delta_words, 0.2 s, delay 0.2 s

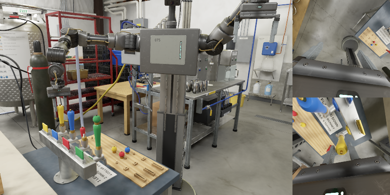R -467 356 1060, 0 100 0, -88 0 -48, 39. L 392 -16 773, 0 100 0, -95 0 31, 110. Base. Camera 655, 0 26 97, 100 -1 0

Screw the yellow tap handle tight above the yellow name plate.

R left 1 up 1 ccw 6 close 39 L right 0 B500500500
